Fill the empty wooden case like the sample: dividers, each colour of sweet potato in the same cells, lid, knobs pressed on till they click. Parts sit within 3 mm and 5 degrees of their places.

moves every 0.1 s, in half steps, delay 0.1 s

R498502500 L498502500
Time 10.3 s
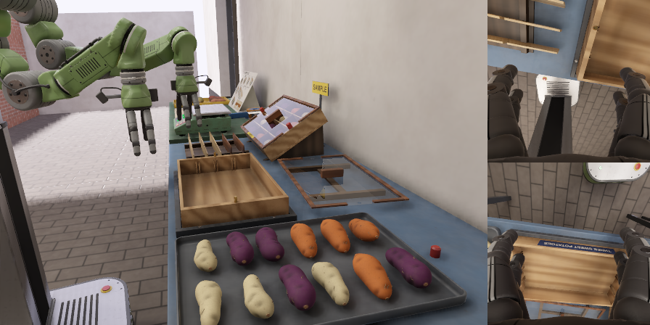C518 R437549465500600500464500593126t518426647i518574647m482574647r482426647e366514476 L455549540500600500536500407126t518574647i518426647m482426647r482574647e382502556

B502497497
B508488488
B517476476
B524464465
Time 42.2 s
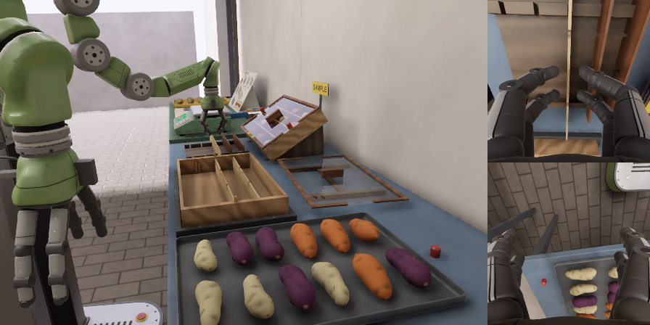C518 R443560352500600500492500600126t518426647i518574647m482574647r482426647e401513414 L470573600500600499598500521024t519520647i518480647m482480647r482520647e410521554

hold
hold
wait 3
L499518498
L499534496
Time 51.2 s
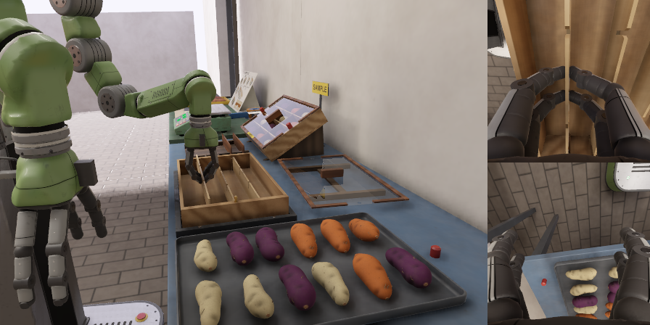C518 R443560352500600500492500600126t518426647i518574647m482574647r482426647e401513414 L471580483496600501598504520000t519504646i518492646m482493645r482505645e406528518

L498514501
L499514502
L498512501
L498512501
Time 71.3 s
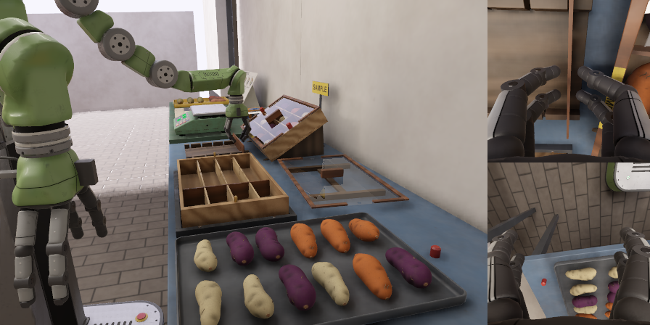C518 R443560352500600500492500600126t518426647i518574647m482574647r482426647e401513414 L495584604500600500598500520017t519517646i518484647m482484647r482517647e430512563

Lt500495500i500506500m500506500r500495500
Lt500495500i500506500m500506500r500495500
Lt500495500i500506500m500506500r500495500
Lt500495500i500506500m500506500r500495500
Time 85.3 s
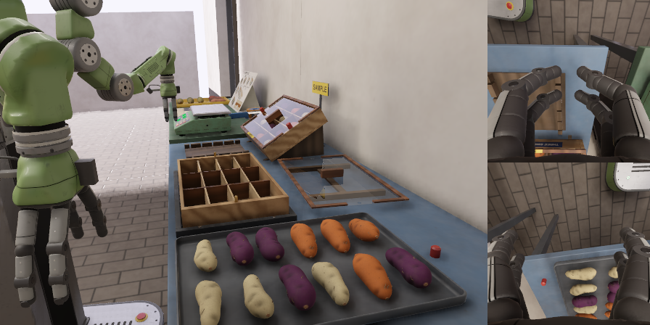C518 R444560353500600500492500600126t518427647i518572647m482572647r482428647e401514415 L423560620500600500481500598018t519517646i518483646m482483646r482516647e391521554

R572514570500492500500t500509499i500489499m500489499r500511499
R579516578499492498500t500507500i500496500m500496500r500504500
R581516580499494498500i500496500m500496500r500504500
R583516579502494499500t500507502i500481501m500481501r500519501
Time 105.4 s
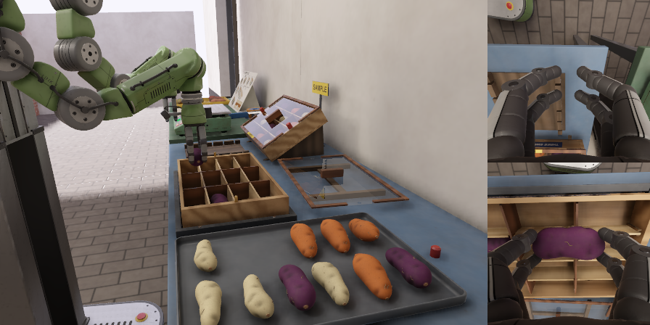C518 R465566497500600500479500598077t519452647i518545647m482547647r482452647e408523450 L423560621500600500481500598018t519517646i518483646m482483646r482516647e391521554

R466516565
R478520538
R490516514
hold
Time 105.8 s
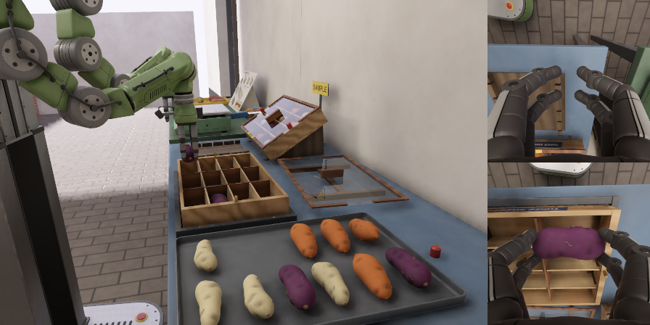C518 R457569512500600500479500598077t519452647i518545647m482547647r482452647e408524455 L423561621500600500481501598018t519517646i518483646m482483646r482516647e391521554

hold
hold
R500500500
hold
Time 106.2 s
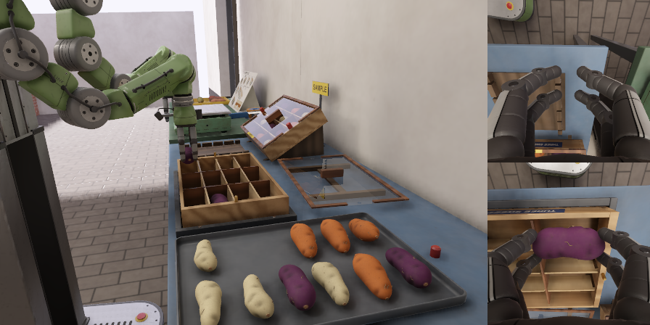C518 R457570512500600500479500598077t519452647i518545647m482547647r482452647e408524455 L423561621500600500481501598018t519517646i518483646m482483646r482516647e391521554

R500512500500502500500
R499532498
R499548498
R499554498
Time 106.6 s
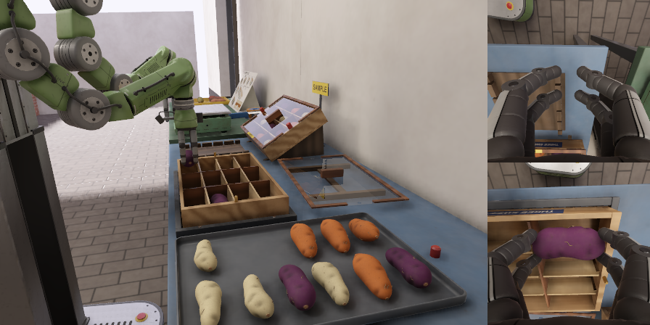C518 R458574512500600500480500598077t519452647i518545647m482547647r482452647e408525455 L423561621500600500481501598018t519517646i518483646m482483646r482516647e391521554

R499548498
R499538498
R499524498t500504500i500493500m500492500r500509500
Rt500499500i500499500m500500501r500500501
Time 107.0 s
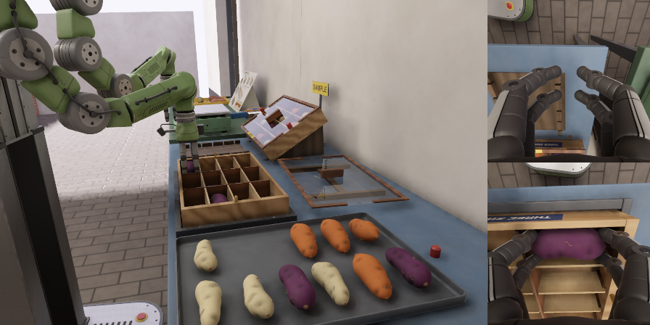C518 R458583512500600500480500598077t519452647i518545647m482547647r482452647e407527455 L423561621500600500481500598018t519517646i518483646m482483646r482516647e391521554

R498502499i500501500m500501500r500499500
R497498499t500498500i500502500m500502500r500498500
R499494498
R499490498
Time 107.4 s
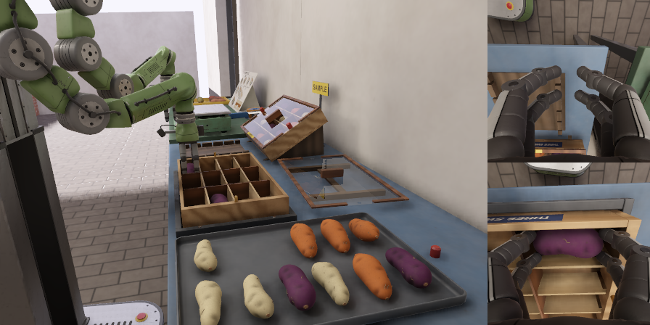C518 R458582512500600500480500598081t519450647i518547647m482548647r482451647e407527454 L423561621500600500481501598018t519517646i518483646m482483646r482516647e391521554

R499492498i500503500
R499496498
hold
hold
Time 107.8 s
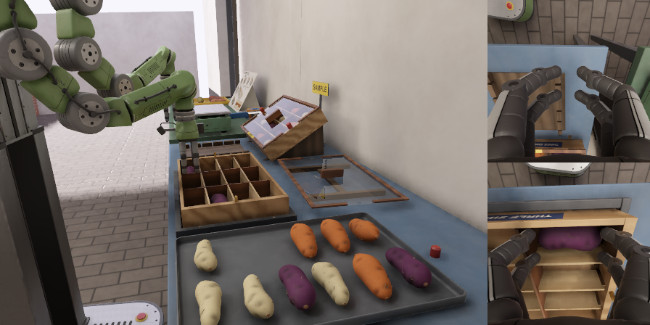C518 R458581512500600500480500598083t519450647i518549647m482549647r482450647e407527454 L423560621500600500481501598018t519517646i518483646m482483646r482516647e391521554

R498502499
Rt499500500
hold
hold
R499502496
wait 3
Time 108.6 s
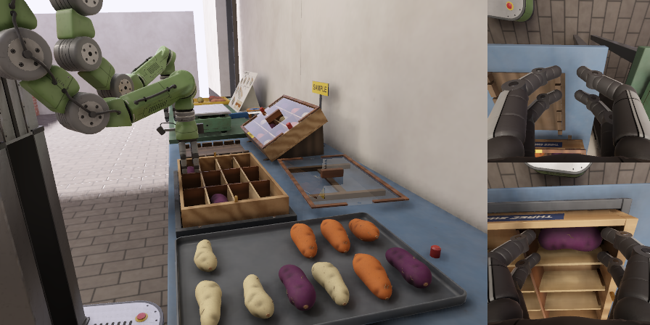C518 R458581512500600500480500598084t518450647i518550647m482549647r482450647e407527454 L423561621500600500481501598018t519517646i518483646m482483646r482516647e391521554

R498484499
R499468496500498500500t500503500i500497500m500499500r500502500
R504454484500494500500t500509500i500492500m500493500r500508500
R506452465498488501500t500512500i500488500m500489500r500511500
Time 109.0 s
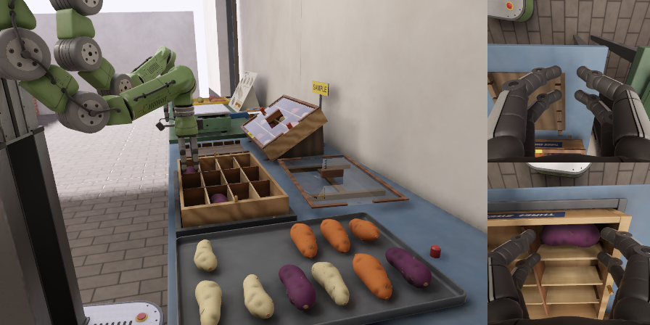C518 R458576511500600500479500598081t518452647i518548647m482549647r482451647e407526454 L423561621500600500481501598018t519517646i518483646m482483646r482516647e391521554

R511460440499478502500i500488500m500489500r500511500
R515474420499468504500t500506500i500489500m500489500r500512500
R519488406497462505500t500504500i500495500m500495500r500505500
R519496404497460503500t500505500i500495500m500495500r500505500
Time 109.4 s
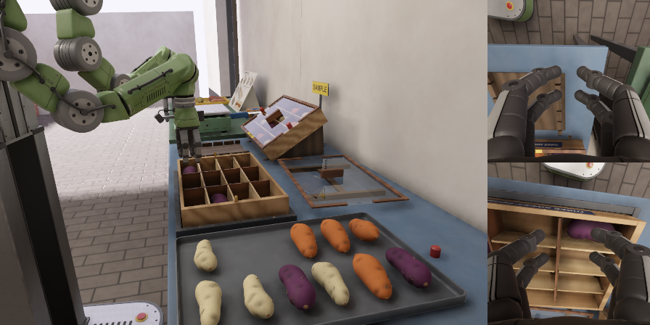C518 R461568496498600500459499591055t518464647i518534647m482535647r482465647e405524448 L423560621500600499481501598018t519517646i518483646m482483646r482516647e391521554

R519502404497460503500t500502500i500499500m500499500r500501500
R519502406497460503500t500504499i500493499m500492499r500508499
R519502406495460504500t500502500i500499500m500498500r500502500
R519502406495460504500t500505499i500494499m500494499r500506499
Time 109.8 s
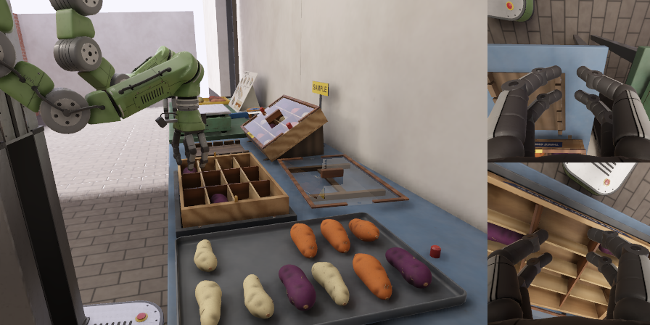C518 R465568477496600497435499576046t518468646i518530646m482530647r482470647e402523441 L423560621500600500481501598018t519517646i518483646m482483646r482516647e391521554

R519504406494462502500t500501500i500502500m500501500r500498500
R519504406494462502500
R517502407494460502500
R517502407494460502500r500499500
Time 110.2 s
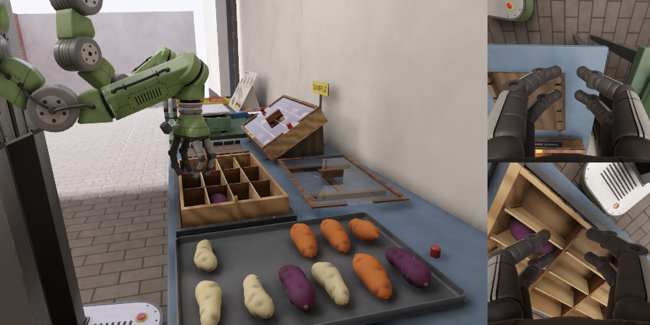C518 R468568460495600494419499559046t518469646i518531646m482530647r482469646e401521438 L423560621500600500481501598018t519517646i518483646m482483646r482516647e391521554

R519502406494460502500m500501500
R519504406494462502500
R519502406496460499500
R517502407496460499500
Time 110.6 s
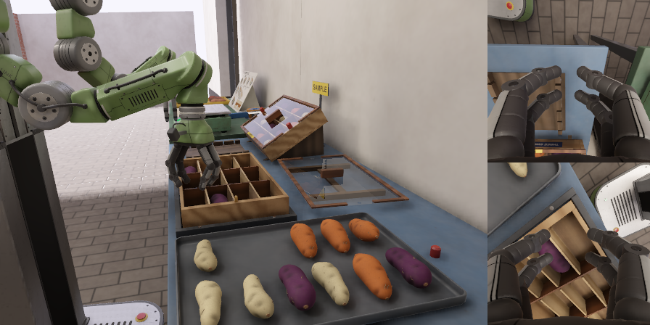C518 R473568438496599490405500530047t518469646i518532646m482531647r482469646e400519435 L423560621500600500481501598018t519517646i518483646m482483646r482516647e391521554

R517502407494460500500
R517504407494462500500
R517508407494462500500
R519514411494462500500
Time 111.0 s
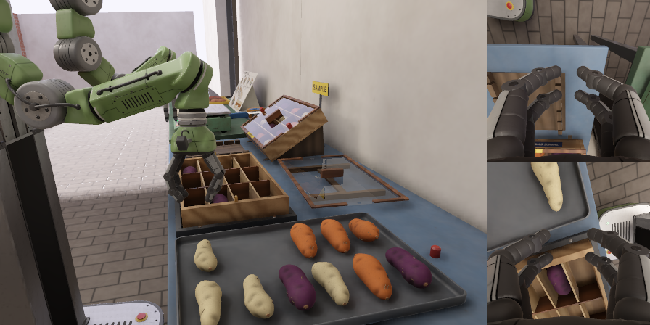C518 R476569421499599487400500506047t518469646i518532646m482531647r482469646e401518433 L423560621500600500481501598018t519517646i518483646m482483646r482516647e391521554

R516526422494464500500
R512536438496468499500
R506544465498480499500
R502540487
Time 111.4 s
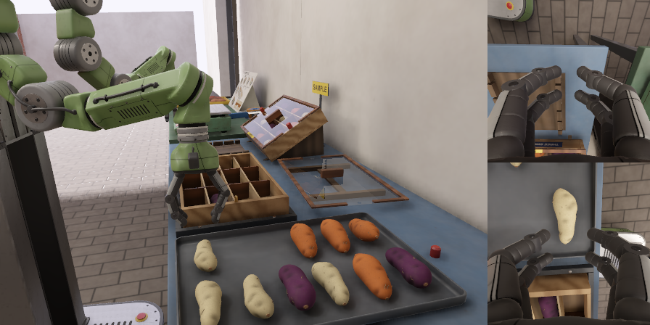C518 R479574406502599484402499483047t518469646i518532646m482531647r482469646e403519431 L423560620500600500481500598018t519517646i518483646m482483646r482516647e391521554

R499526498499498498500
hold
hold
hold
hold
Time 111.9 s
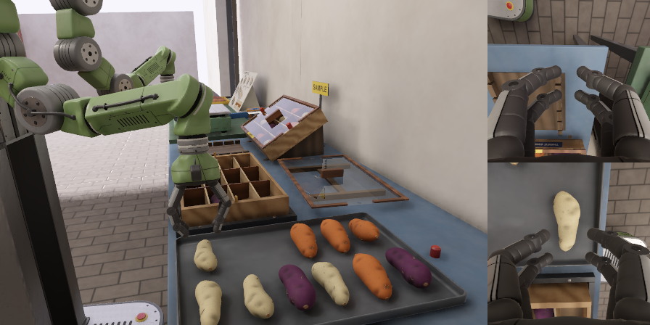C518 R480578406503599484402500481047t518469646i518532646m482531647r482469646e402521430 L423560621500600500481500598018t519517646i518483646m482483646r482516647e391521554

hold
R501502502
hold
R500502500
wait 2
R500514500500498500500
R500530500
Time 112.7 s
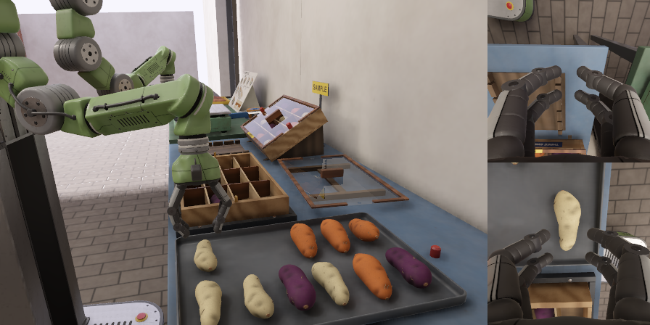C518 R480578406503599484402500481047t518469646i518532646m482531647r482469646e402521430 L423560621500600500481500598018t519517646i518483646m482483646r482516647e391521554

R500544500e500500500 Le500502500
R499548498t500502500i500498500m500497500r500503500
R499542498t500508500i500492500m500491500r500508500
R499530498t500512500i500489500m500488500r500512500
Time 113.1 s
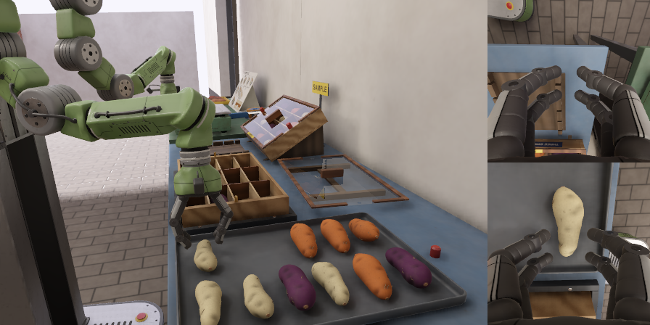C518 R480587406503599484402500480045t518470646i518531646m482530647r482470647e403522430 L423560621500600500481500598018t519517646i518483646m482483646r482516647e391521554

R500514500t500512500i500489500m500488500r500512500
R498506501t500511500i500489500m500489500r500512500
Rt500502499i500495499m500497499r500503499
Rt500506497i500485495m500492496r500508496
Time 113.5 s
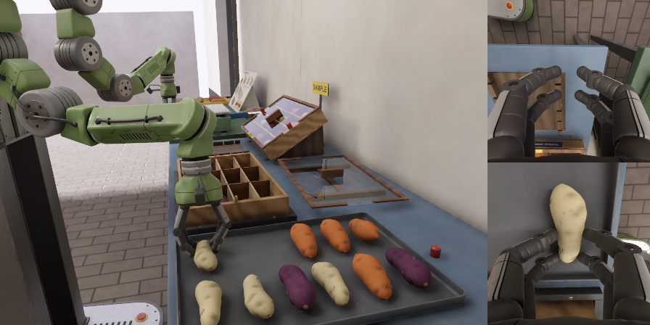C518 R480589406503599484402500480028t518480648i518525648m482517647r482481647e403522430 L423560621500600500481500598018t519517646i518483646m482483646r482516647e391521554

Rt500511494i500478490m500485492r500515492
Rt500513494i500478491
Ri500480492m500489495r500515494
hold
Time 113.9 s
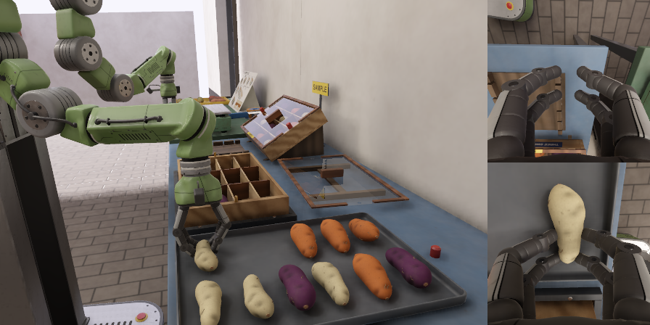C518 R480589406503599484402500480027t518480646i518523646m482515645r482482645e403522430 L423560621500600500481500598018t519517646i518483646m482483646r482516647e391521554

Ri500481493m500490496
Ri500480493
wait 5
R500486500
R500468500
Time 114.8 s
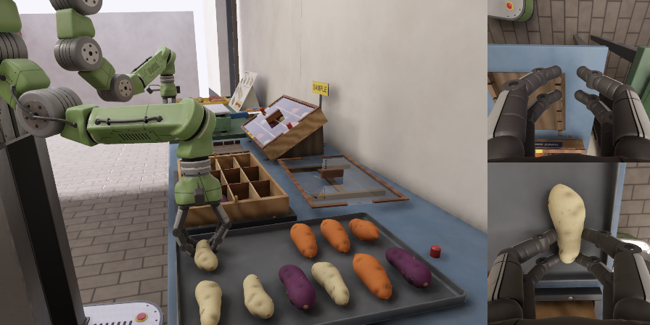C518 R480589406503599484402500480027t518480646i518523646m482515645r482482645e403522430 L423560621500600500481500598018t519517646i518483646m482483646r482516647e391521554

R499442498
R498426499505500503500
R497414505516502504500
R496416516525502507500
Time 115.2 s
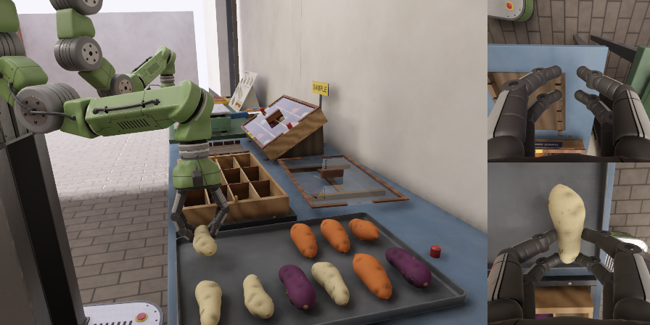C518 R480576406503599486402500480027t518480646i518523646m482515645r482482645e403518430 L423560621500600500481500598018t519517646i518483646m482483646r482516647e391521554

R491430540530504508500
R488446564532504509500
R482466585534504508500
R479484596536504510500i500479492m500491497r500514495
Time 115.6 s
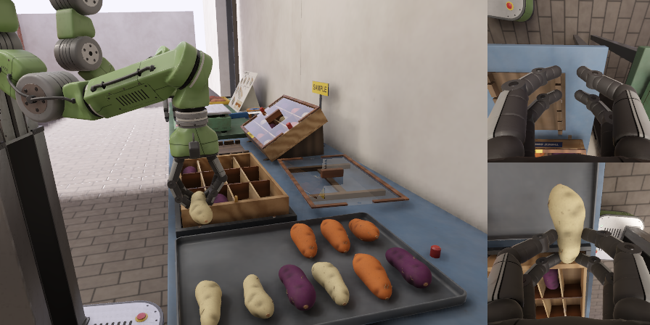C518 R478563416498600507402499482027t518480646i518523646m482515645r482482645e405513429 L423560620500600500481500598018t519517646i518483646m482483646r482516647e391521554

R477496603536504510500
R479502603536504510500
R479506596536504508500
R481508587531504507500
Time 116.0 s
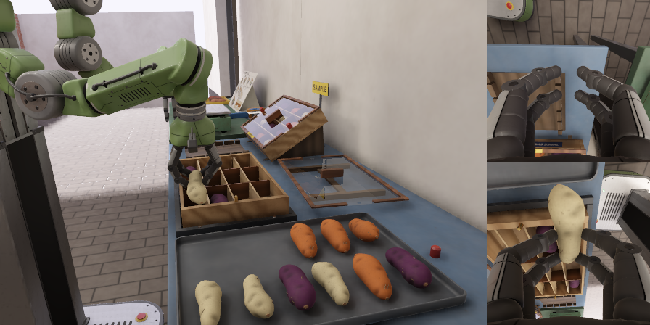C518 R474561435493596528401498485027t518480646i518523646m482515645r482482645e404514430 L423560621500600500481500598018t519517646i518483646m482483646r482516647e391521554

R485512565520504504500
R488512543
R494510521
R496506507
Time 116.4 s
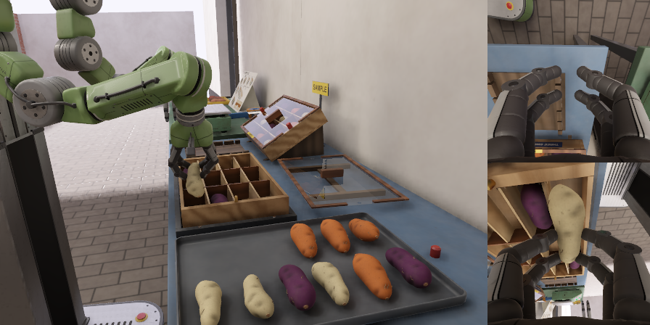C518 R471563450491590542401497487027t518480646i518523646m482515645r482482645e401517432 L423560621500600500481500598018t519517646i518483646m482483646r482516647e391521554

R498502501502500499500
hold
hold
R501520502500498500500
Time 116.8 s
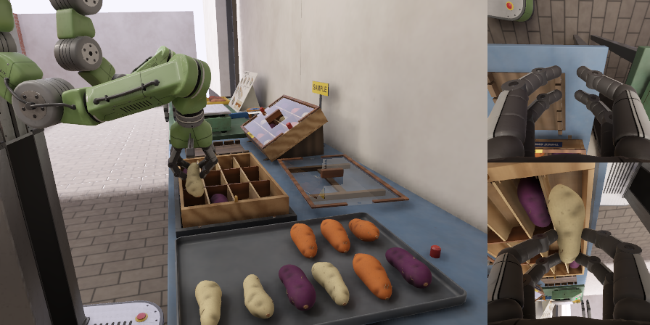C518 R471563450491590543401497486027t518480646i518523646m482515645r482482645e401517432 L423560621500600500481500598018t519517646i518483646m482483646r482516647e391521554

R501538504
R501550502500498500500
R500548500
R500542500
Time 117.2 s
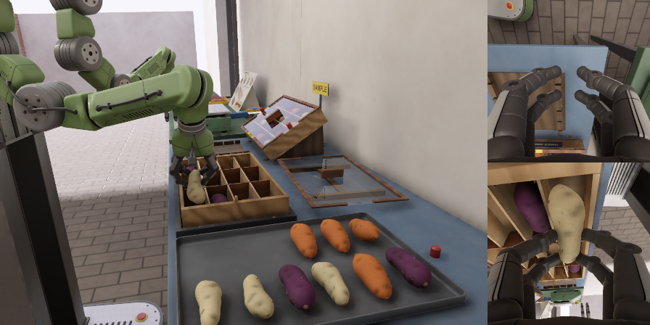C518 R471569451491590542401497485027t518480646i518523646m482515645r482482645e401520432 L423560621500600500481500598018t519517646i518483646m482483646r482516647e391521554

R499530498499498498500t500510496i500484494m500494498r500510496
R499518496t500503499i500494499m500498500r500504499
R498508494t500499500i500501500m500501500r500499500
R500502492t500499500i500501500m500501500r500499500
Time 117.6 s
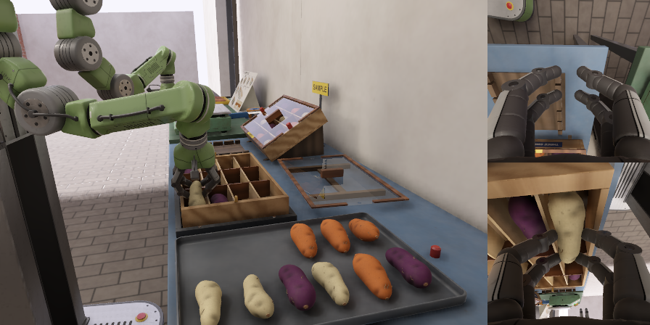C518 R471576451491590542401497484028t518480646i518523646m482516645r482482645e401521432 L423560621500600500481500598018t519517646i518483646m482483646r482516647e391521554

R500500492t500498500i500502500m500501500r500498500
Rt500496500i500504500m500507500r500494500
R499502496i500502501m500508501r500494501
Rt500497501i500501500m500507501r500495501
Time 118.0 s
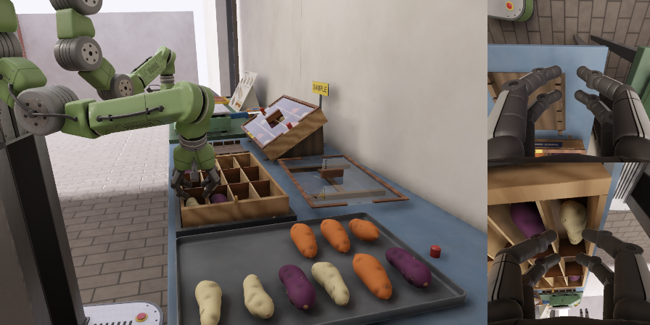C518 R472576449491590542401497484032t518477646i518525646m482518645r482479646e401521432 L423560621500600500481500598018t519517646i518483646m482483646r482516647e391521554

R499502498m500504501
Ri500501500
hold
hold
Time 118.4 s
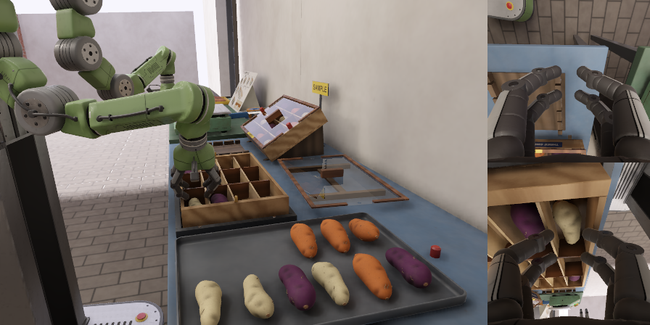C518 R472576449491590542401497484036t518474647i518526646m482525646r482475646e401521432 L423560621500600500481500598018t519517646i518483646m482483646r482516647e391521554

hold
R500488494
R503474482t500498500i500504501m500503500r500497500
R507468460t500495500i500506500m500506500r500494500
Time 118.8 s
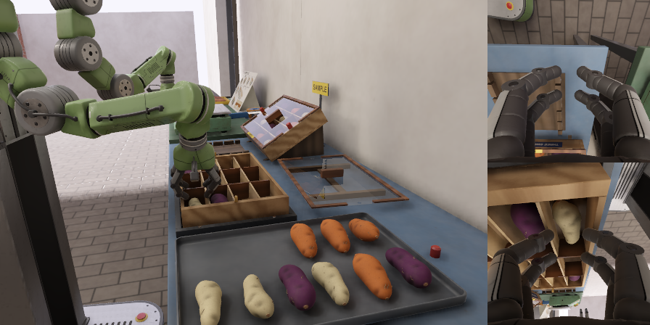C518 R472575449491590542401497484036t518474647i518526646m482525646r482475646e401521432 L423560621500600500481500598018t519517646i518483646m482483646r482516647e391521554

R510474436498500501500i500505500m500506500
R516482416494500500500
R519488400491498499500
R520494395491498497500
